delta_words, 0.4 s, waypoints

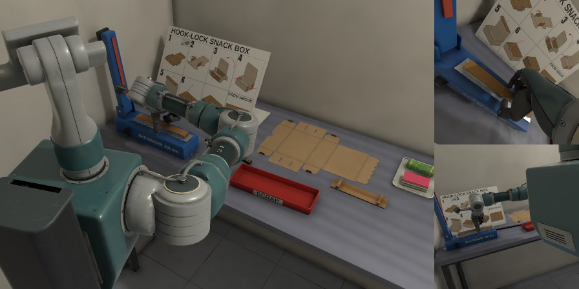R -182 794 1082, 0 100 -1, 47 1 89, 18, tips 18 24 107, 17 70 108, 6 43 72, -10 41 62, -21 37 59. Camera 860, -1 63 78, 100 1 0

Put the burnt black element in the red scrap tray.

R up 51 near 1 close 1t499500500i500499500m500500502r500499504l500501501
